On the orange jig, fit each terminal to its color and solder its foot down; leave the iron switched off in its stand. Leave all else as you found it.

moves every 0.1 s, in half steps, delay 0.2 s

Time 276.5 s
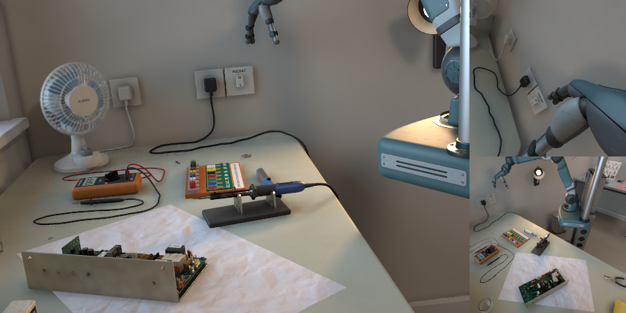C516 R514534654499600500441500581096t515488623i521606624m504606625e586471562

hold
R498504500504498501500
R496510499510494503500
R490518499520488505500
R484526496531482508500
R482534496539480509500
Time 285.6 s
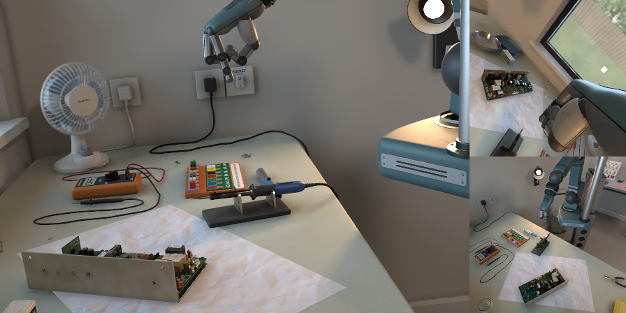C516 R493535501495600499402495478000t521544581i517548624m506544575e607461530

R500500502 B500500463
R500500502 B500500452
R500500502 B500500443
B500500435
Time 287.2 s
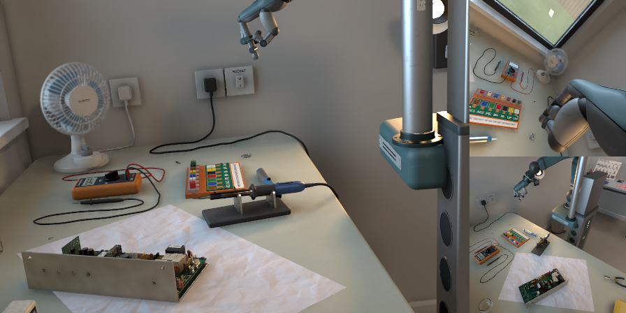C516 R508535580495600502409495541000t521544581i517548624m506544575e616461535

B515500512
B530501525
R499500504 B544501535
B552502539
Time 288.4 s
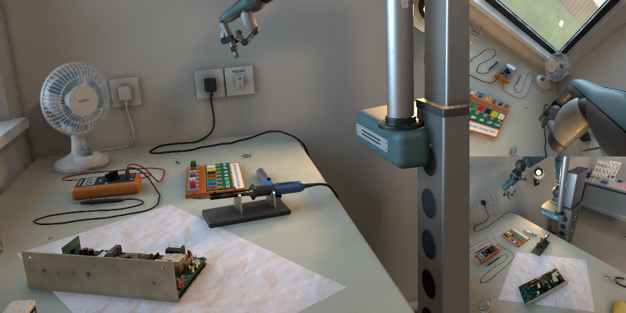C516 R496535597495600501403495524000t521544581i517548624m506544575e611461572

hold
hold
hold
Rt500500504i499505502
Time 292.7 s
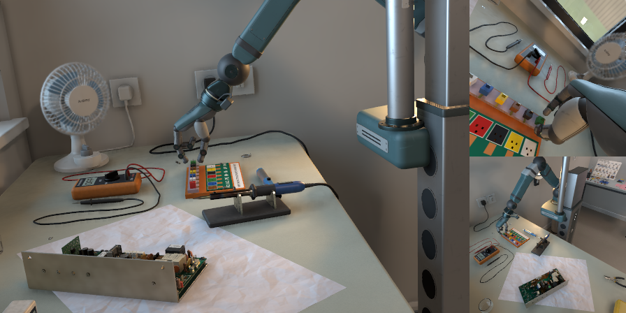C516 R464595588498600501401498512010t515529624i515564625m506544575e557483579

Rt500501500i500499501
R500500500t500503499i500498499
Rt501508498i501494498m500500497
Rt501515495i502487495
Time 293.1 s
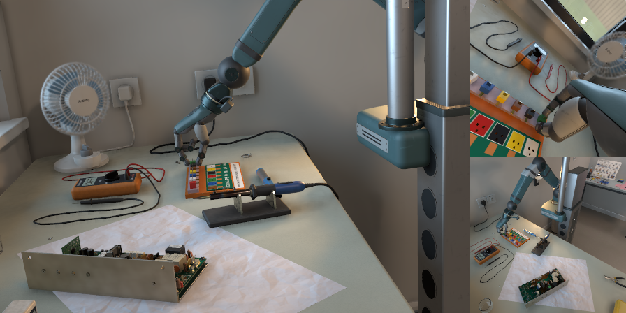C516 R464597588498600501401498512004t515533624i516561625m506544574e557483579

Rt501515495i502487496m500500497
Rm500500497
Rm500500497
Rt502515496m500500497
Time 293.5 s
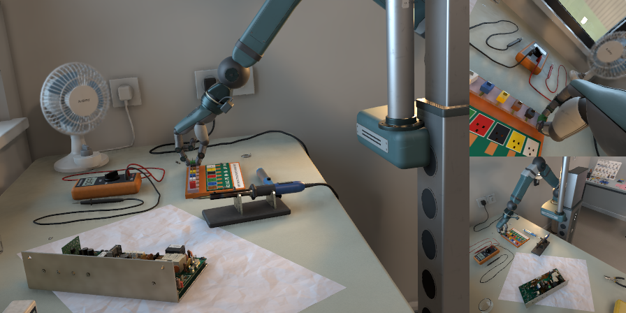C516 R464597588498600501401498512001t515535623i516558624m506544571e557484579

Rt502515495m500500497
Rm500500497
hold
R500492500m500500497
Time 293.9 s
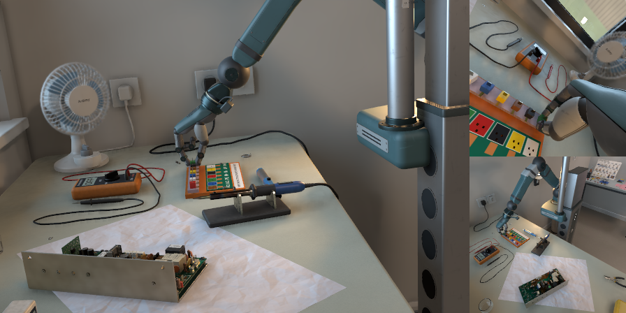C516 R464597588498600501401498512001t515535624i516558624m506544568e557483579

R500482500
R503472496
R506468489500498500500m500501498
R516472470498496500500
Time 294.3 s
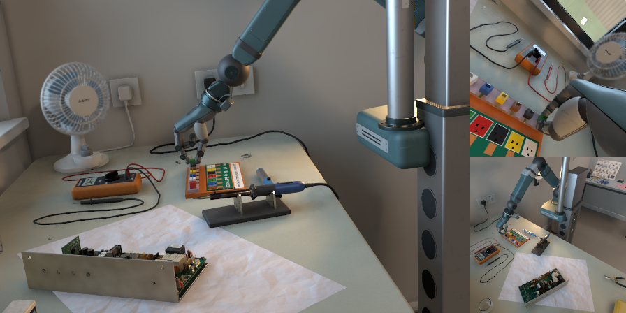C516 R464595588498600501401498512001t515536624i516558624m506544564e558483579

R527478451496496499500
R537488434496494501500
R542498425496492501500
R540506425494492499500
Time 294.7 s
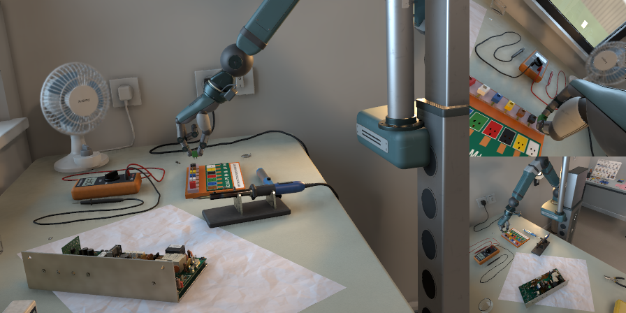C516 R467589581498600500401498510001t515536623i516558624m506545562e563478576

R535514432494494499500
R525522451496496499500
R514526470498496500500
R506524485
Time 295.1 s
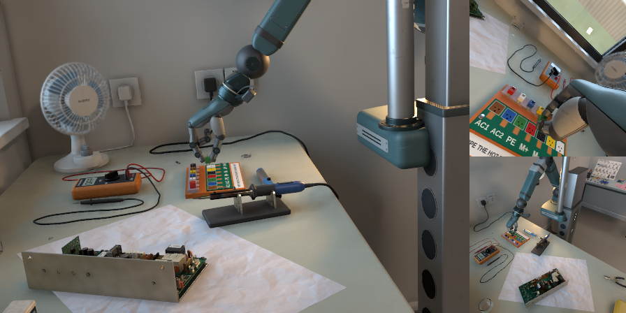C516 R476590566497600496400497505001t515536623i516558624m506545562e567475571

R503518494
R502510498
R500504500
hold
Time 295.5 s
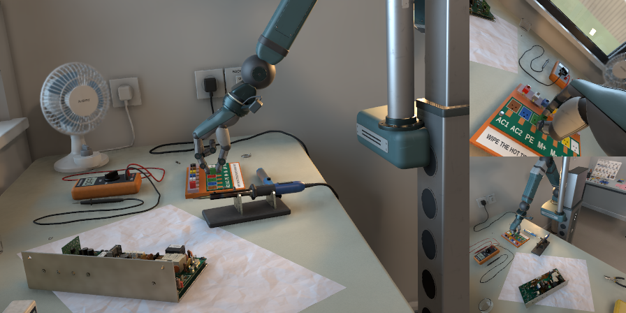C516 R478595562497600495400497503001t515536623i516558624m506545562e565476570

hold
R500502500
R498506498
hold
R500502500
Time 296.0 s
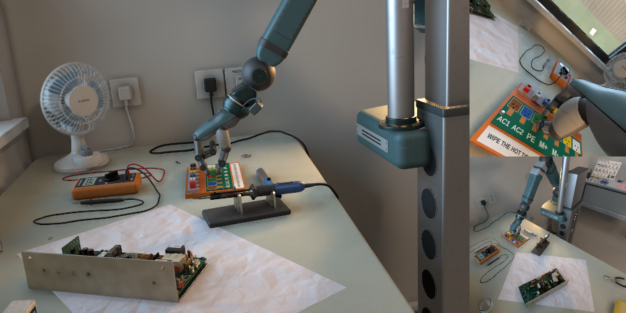C516 R478596562497600495400497503001t515536623i516558624m506545562e565477570

hold
R500502502
hold
R498500500
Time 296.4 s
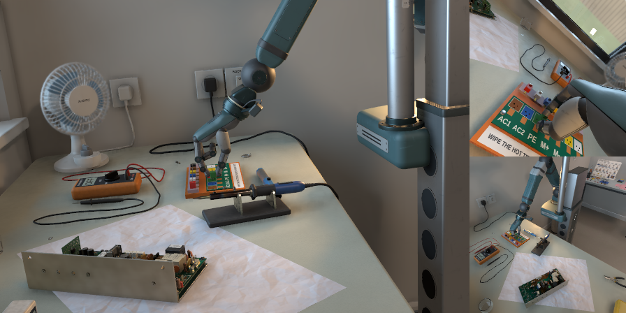C516 R477596562497600495400497503001t515536623i516558624m506545562e564477569

R498500498
R500500498
R500502500
R500504500
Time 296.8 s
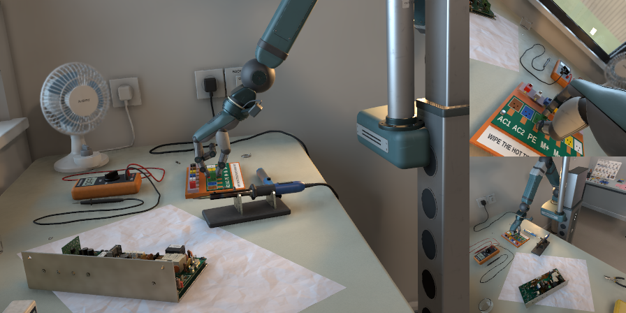C516 R477597562497600495400498503001t516535624i516558624m506545562e564477569

R500506500
R500506500
R500504500
hold
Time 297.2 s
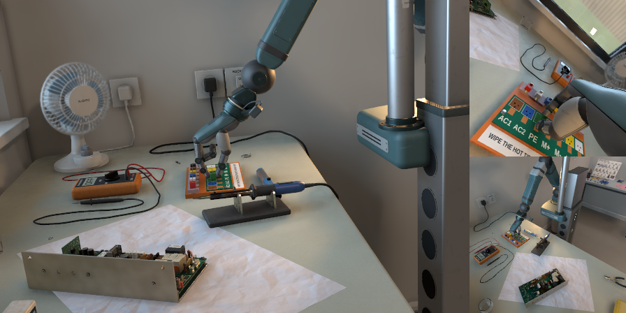C516 R477597562497600495400497503001t516535624i516558624m506545562e563478569

hold
Rt501511497i501491497
Rt500504499i500497499
Rt500499500i500501500
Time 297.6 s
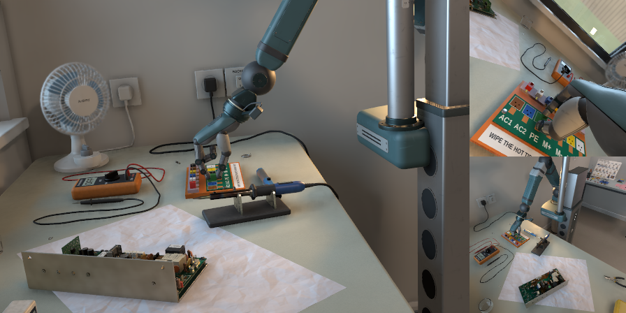C516 R477598562497600495400497503001t516535624i516558624m506545562e563478569

Rt500497500i500503500
Rt500496500i500504500
Ri500503500
Ri500501500
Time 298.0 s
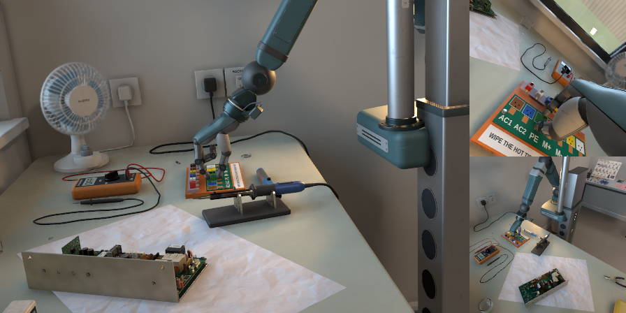C516 R477598562497600495400497503003t515534624i516560625m506545562e563478569

hold
hold
Rt500498500
hold
R500498500
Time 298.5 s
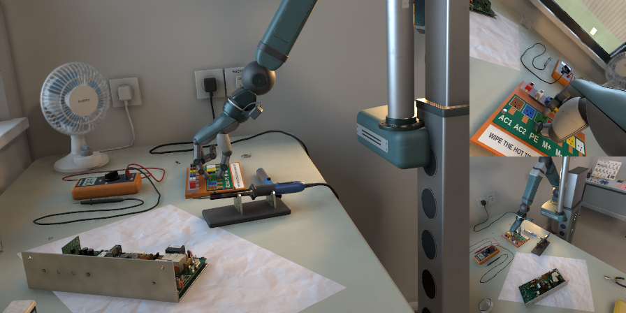C516 R477598562497600495400497503007t515531624i516562625m506545562e563478569

hold
R500490500t500499500i500501500m500500502
R500482500i499502500m500497504
R499474504t500499501i499502501m500500506
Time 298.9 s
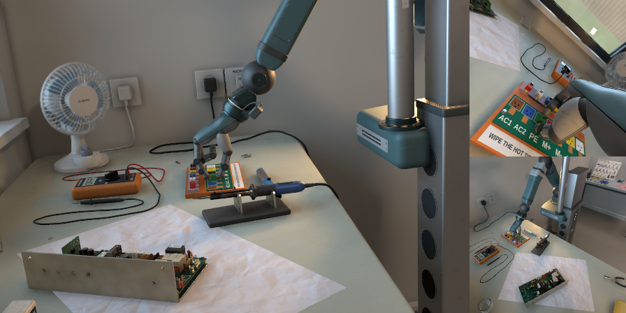C516 R477598562497600495400498503009t515530624i516562625m506545562e563478569

R495470507t500499501i499502501m500498505
R487474519502500500500m500500506
R479484534506500499500t500499500m500500505
R474494545506500499500m500501504
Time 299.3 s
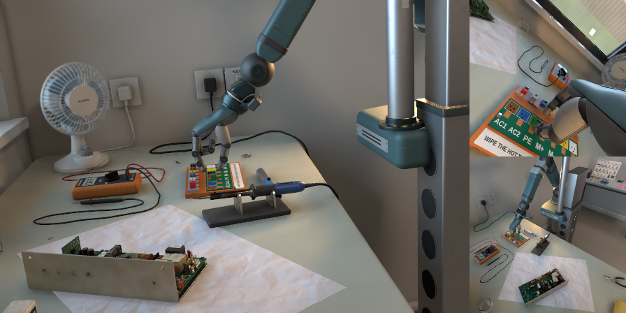C516 R477592563497600495400497503011t515529624i515565625m507544568e566476570

R469498552508500501500m500500502
R467500554508500501500m500500502
R469502550508500499500
R479504540
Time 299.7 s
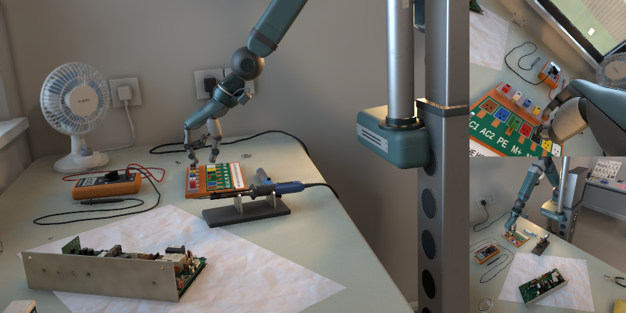C516 R471590572497600500400497503012t515528624i515566626m507543573e564477573

R486502526504500501500
R494500515
hold
hold
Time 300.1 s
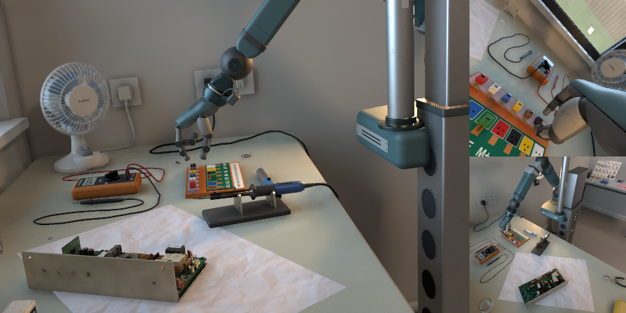C516 R466591580498600504400498503012t515528624i515566626m507543574e561480576

hold
R494508499
R490518499
R492524501
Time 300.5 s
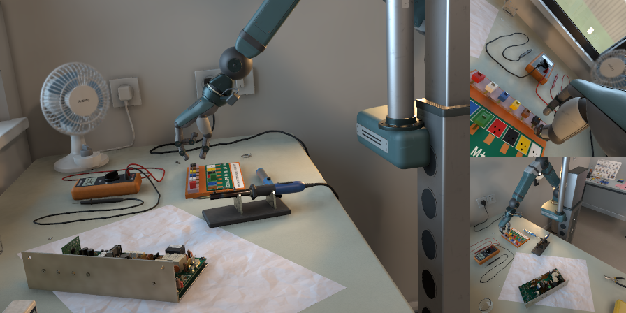C516 R466591581498600505400498503012t515528624i515566626m507543574e561480576

R496524501t500505500i500496500
R500516500t501505499i501494499
R500508498t500504500i500496500
R500502500t500505499i501494499
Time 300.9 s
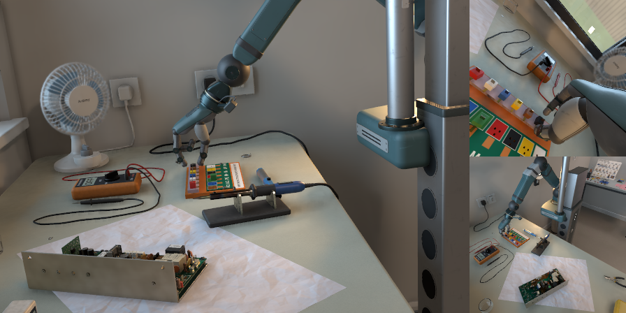C516 R464595581498600505400498503011t515528624i515565626m507543574e558483576

Rt500500501i500501500
Rt500503499i501496499m500500499
Rt501508497i502491497m500500497
Rt501515495i502485495
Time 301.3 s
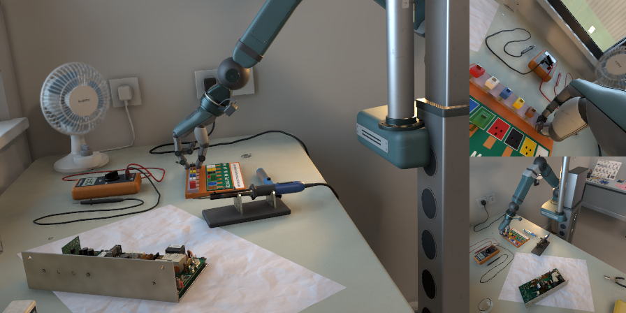C516 R464597581498600505400498503003t515533624i516559625m507543574e557483576

Ri502486495m500500497
Rt501514495m500500497
Rt501515495m500500497
Rt502515495m500500497
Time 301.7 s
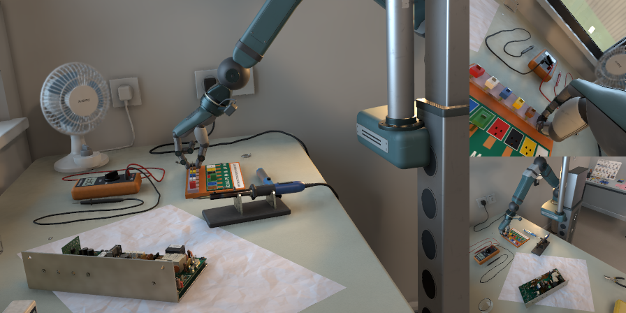C516 R464596581498600505400498503001t515534624i516557624m507543571e557483576

Ri502486495m500500497
hold
Rm500500497
R502492500
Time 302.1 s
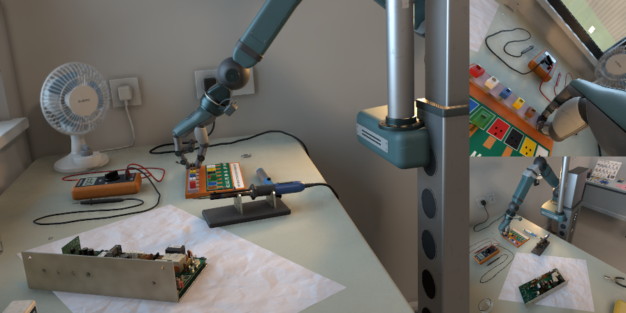C516 R464596581498600505400498503001t515534624i516557625m507544567e557483576

R502482500
R504474499m500501498
R509468495
R522470489500498500500
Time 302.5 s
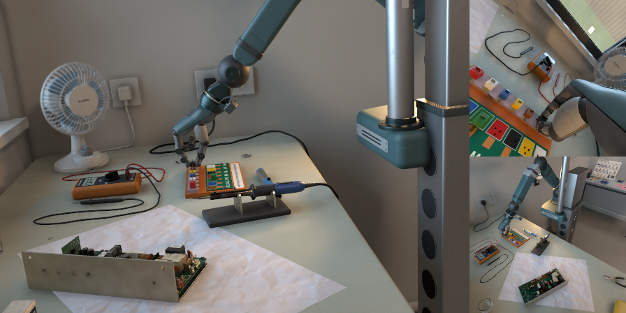C516 R464595581498600505400498503001t515534624i516557625m507544565e558482576

R534480484
R543496479498498500500
R543510479
R532520484
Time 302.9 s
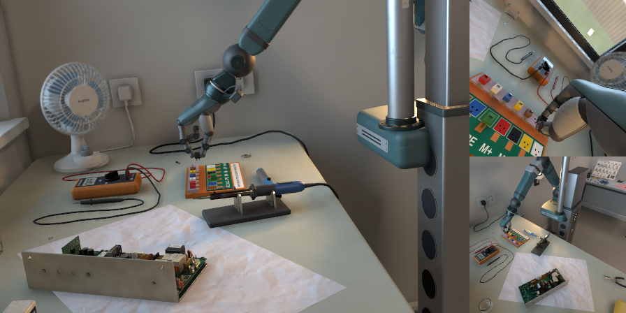C516 R468589579498600504400498502002t515534624i516557625m507545563e564478575

R520526488
R511526495
R504518499500500500500
R500510500
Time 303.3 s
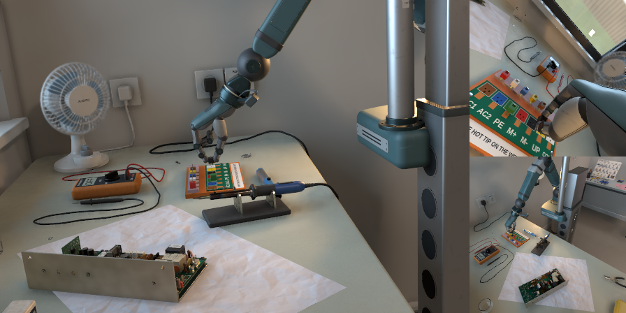C516 R476593575497600503400497501002t515534624i516557625m507545563e566476574

hold
R500500500
hold
hold
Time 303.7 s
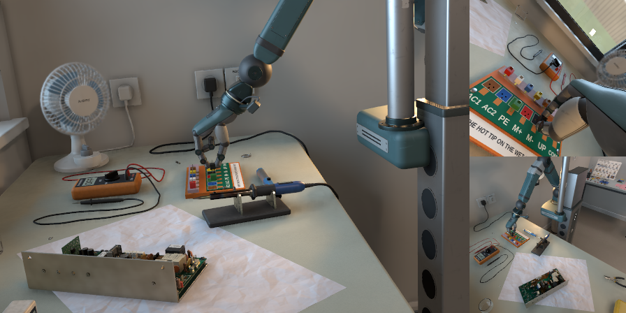C516 R476595575497600503400497501002t515534624i516557625m507545563e564477574

R500504500
R500506498
R500506498
R502502500
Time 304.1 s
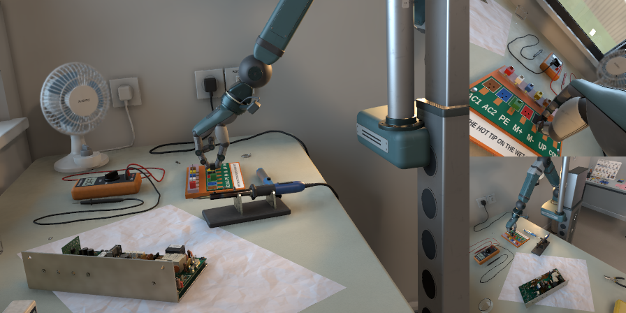C516 R476596575497600503400497501002t515534624i516557625m507545563e564477574

R502500502
R500500502
R498500500
R498500498
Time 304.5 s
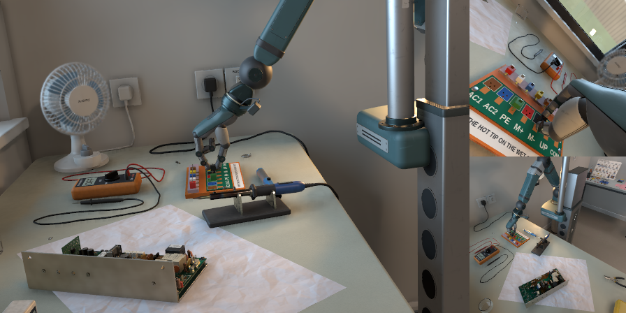C516 R476596575497600503400497501002t515534624i516557625m507545563e564478574

hold
hold
R502502500
R502504500
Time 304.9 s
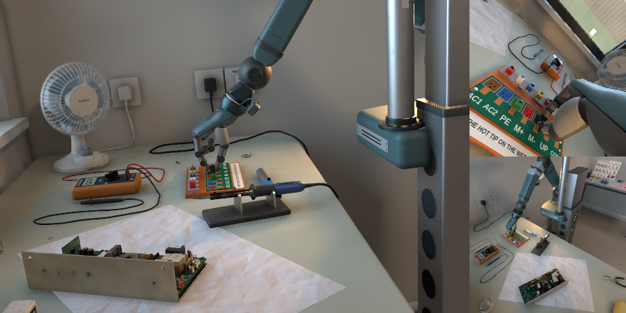C516 R476597575497600503400497501002t515534624i516557625m507545563e563478574

R500506500
R500506500
hold
hold
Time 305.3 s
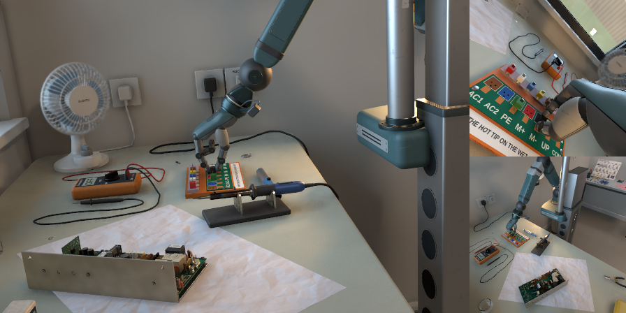C516 R476598575498600503400498501002t515534624i516557625m507545563e563478574

hold
Rt501507498i501493498
Rt501500500i500499500
Rt500498500i500502500
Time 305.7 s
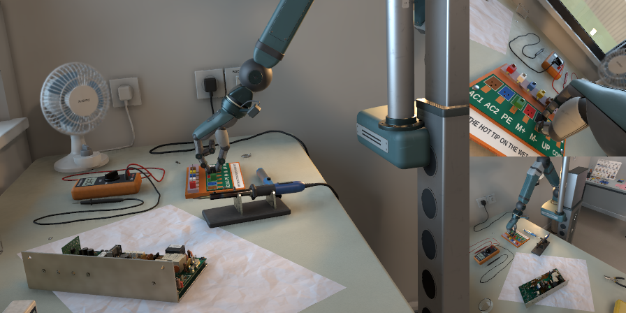C516 R476598575498600503400497501002t515534624i516557625m507545563e563478574

Rt500496500i500504500
Rt500496500i500504500
hold
Rt500497500
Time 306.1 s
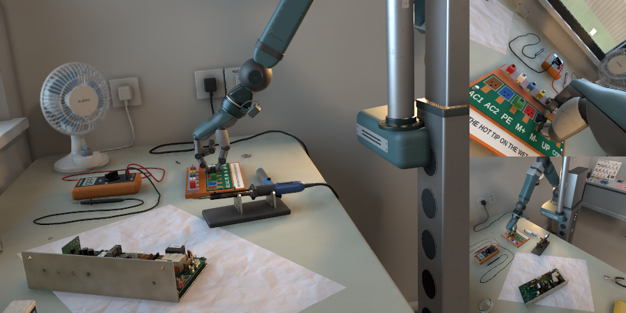C516 R476598575498600503400497501005t515532624i516560625m507545563e563478574

Rt500497500
Rt500497500
hold
hold
hold
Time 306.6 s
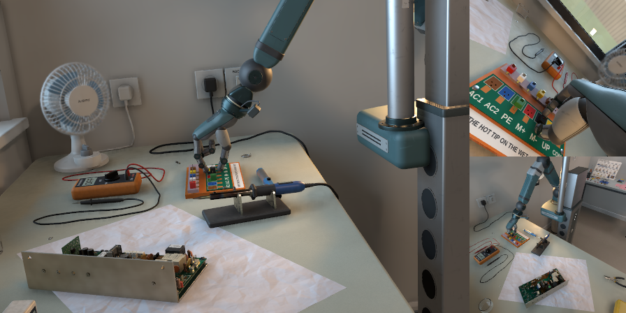C516 R476598575498600503400497501010t515529623i516562625m507545563e563478574

hold
R500498500
R500494500t500499501
R500486500t500501501i499502500m500500502
R500478500i499503500m500499505
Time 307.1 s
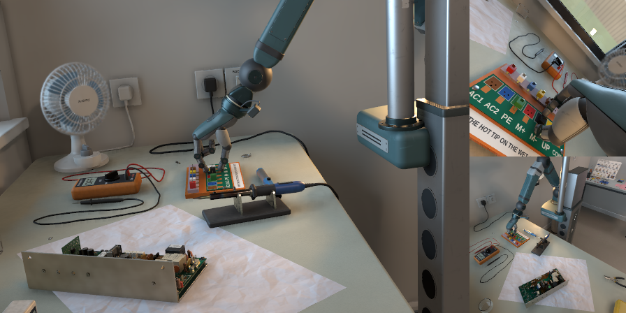C516 R476598575498600503400498501011t515528623i516562625m507545563e563478574

R498472500t500501500m500499504
R490472501498504500500i500502500m499499507
R478480499494506499500
R470490500494508501500m500500505
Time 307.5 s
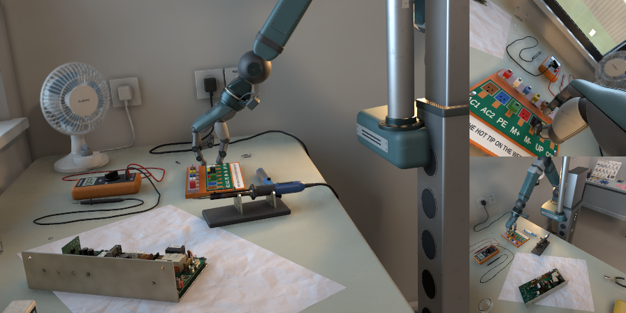C516 R476592575497600503400497501011t515528624i515565625m507544567e565476574

R466498500492510501500m500500502
R470500498492510501500m500500502
R476502499494508499500
R486500500
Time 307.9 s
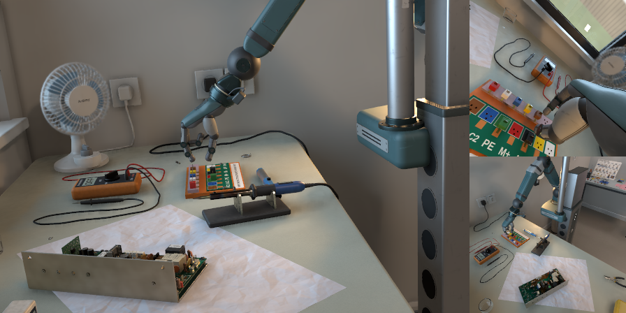C516 R469591574497600498400497508011t515528624i515566625m506543573e564478574

Rm500501501
R500500500500500502500
R500500500
hold
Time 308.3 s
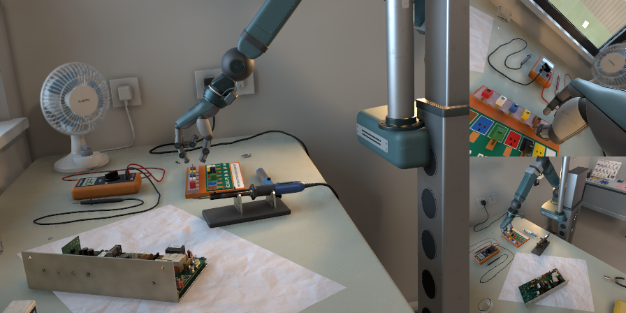C516 R467591574498600496401498511011t515528624i515566625m506543574e561479574

R496504499
R492512499
R490520501
R494524501
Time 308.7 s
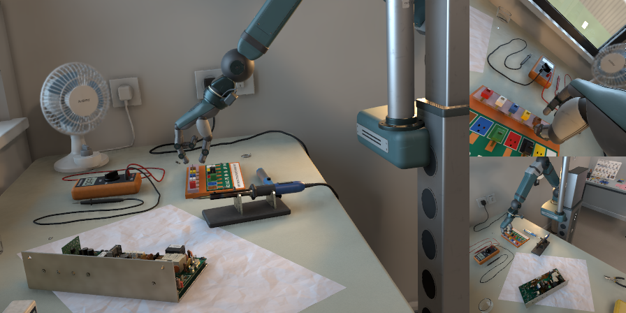C516 R466592574497600496401498511011t515528624i515566625m506544574e561480574

R498522500t500501500i500499500
R500512500t501506499i501494499m500500499
R500506500t500501500i500499500m499500500
Rt500507498i500493498m500500499
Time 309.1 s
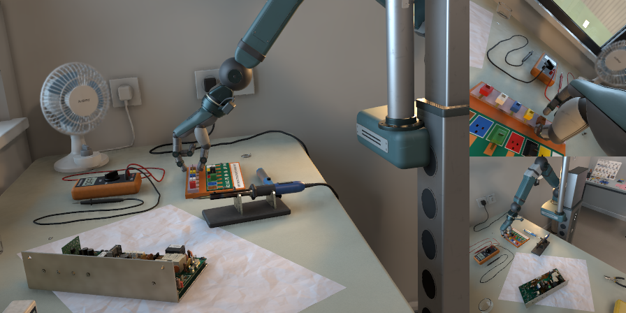C516 R465596574497600496401498511011t515529624i515565625m506544574e558482574

Rt499501501i499499501m500500501
Rt500502500i500498500m501500500
Rt501506498i501495498m500500497
Rt501512496i502488496
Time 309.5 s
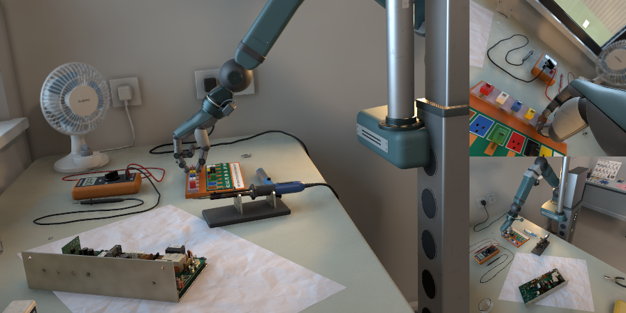C516 R465597574497600496401497511005t515533624i515561625m506544574e557483574

Rt501513496i502489496m500500497
Rt501513496i502489496m500500497
Rt502514496i502489496m500500497
Ri502488496m500500497
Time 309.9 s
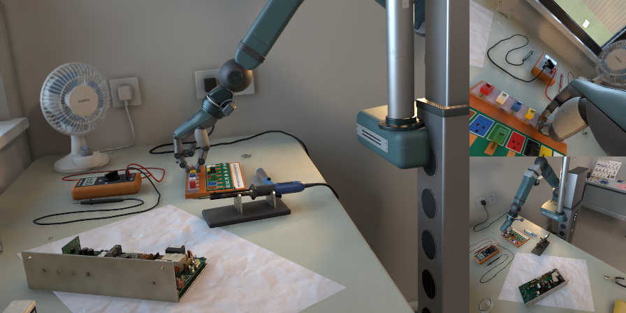C516 R465597574497600496401498511001t515534623i516558624m506544571e557483574

Rm500500497
Rm500500497
R500498500
R500492500m500500497
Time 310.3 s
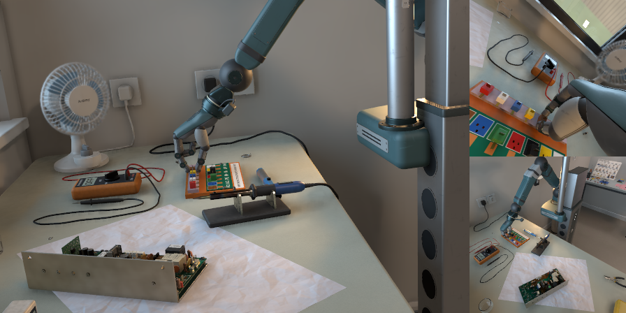C516 R465597574497600496401498511001t516535624i517557624m507544567e557483574

R500482500
R503474496
R508468489m500501499
R516470470498498500500
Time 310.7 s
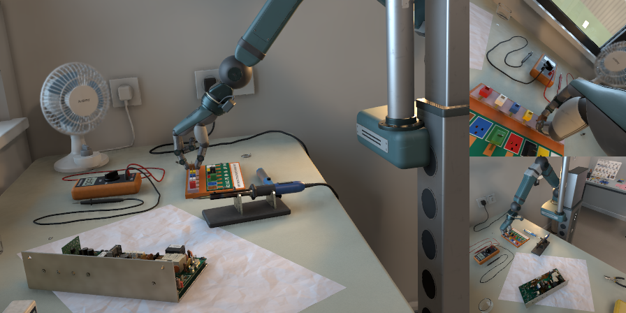C516 R465594574497600496401497511001t516535624i517558624m507544564e558482574

R527478451496496499500
R535488434496492499500
R540498425496490499500
R540508425494492499500
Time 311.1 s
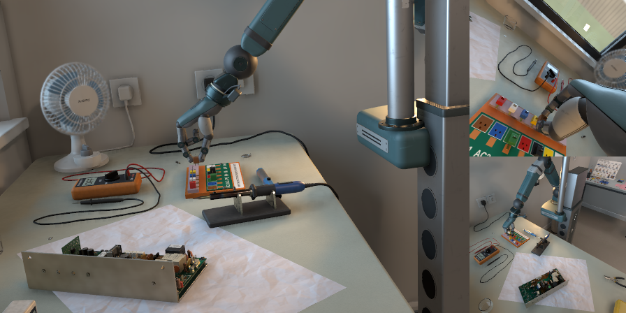C516 R469588566497600494400498508001t516535624i517558624m507545563e563478572

R537514432494492499500
R527522451
R514526470498496500500
R506526485
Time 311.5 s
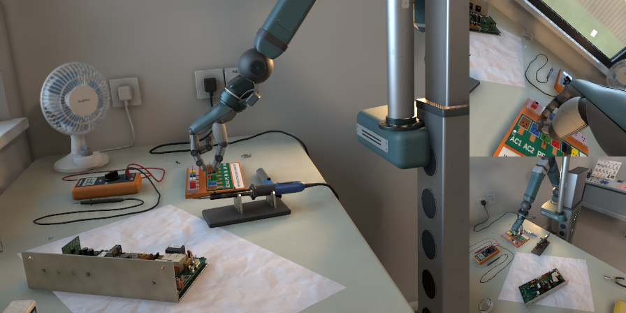C516 R477591551498599490400498502001t516535624i517558624m507545563e567475567

R503520492
hold
hold
hold
